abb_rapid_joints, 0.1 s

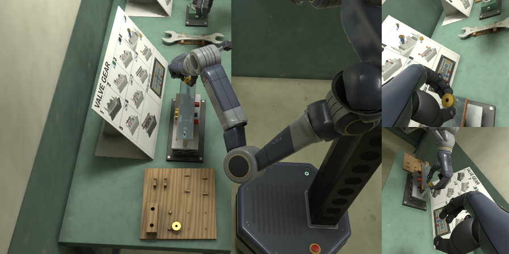R joints 77 55 -54 86 101 -98 -63, 431 -331 223, 12 27 -96, 37 88 29, 32, tips 15 24 124, 24 70 125, 6 70 125, -10 40 66, -21 39 59. L joints 8 52 -61 89 42 -75 12, 477 -92 148, -3 -2 -100, -64 77 1, 19, tips 14 -29 125, 24 -63 126, 7 -63 125, -10 -43 56, -22 -42 51. Torso joints 666. Base. Camera 416 814 1217, 3 -56 -83, -100 -5 0
T_ROB_R: MoveAbsJ [77.1,54.6,-53.5,86.3,100.9,-98.1,-63.5], vmax, fine, tool0;
T_ROB_R: g_MoveTo 31.6;
T_ROB_R: Set_thumb [15.0,23.6,124.5];
T_ROB_R: Set_index [23.7,70.3,125.5];
T_ROB_R: Set_middle [6.1,70.3,125.3];
T_ROB_R: Set_ring [-9.7,40.1,66.5];
T_ROB_R: Set_little [-21.3,38.9,59.1];
T_ROB_L: MoveAbsJ [7.8,51.6,-60.7,88.8,41.7,-75.4,12.5], vmax, fine, tool0;
T_ROB_L: g_MoveTo 19.1;
T_ROB_L: Set_thumb [14.4,-29.1,124.6];
T_ROB_L: Set_index [24.1,-63.1,126.0];
T_ROB_L: Set_middle [6.8,-63.4,124.9];
T_ROB_L: Set_ring [-10.1,-42.8,55.8];
T_ROB_L: Set_little [-21.9,-42.0,50.8];
Set_torso [666.3];
Set_base [0.0,0.0,0.0];

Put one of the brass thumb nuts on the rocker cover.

T_ROB_R: Set_thumb [15.1,23.4,124.5];
T_ROB_R: Set_index [23.8,70.3,125.1];
T_ROB_R: Set_middle [6.1,69.9,125.4];
T_ROB_R: Set_ring [-9.8,40.4,66.2];
T_ROB_R: Set_little [-21.0,38.9,59.5];
T_ROB_L: MoveAbsJ [7.9,51.0,-61.0,88.6,41.2,-74.8,12.2], vmax, fine, tool0;
T_ROB_L: g_MoveTo 4.2;
T_ROB_L: Set_thumb [16.3,-47.4,119.4];
T_ROB_L: Set_index [22.3,-51.8,122.6];
T_ROB_L: Set_middle [6.5,-57.0,122.5];
T_ROB_L: Set_ring [-10.1,-42.6,55.8];
T_ROB_L: Set_little [-21.3,-41.2,51.4];
Set_base [0.1,0.0,0.0];
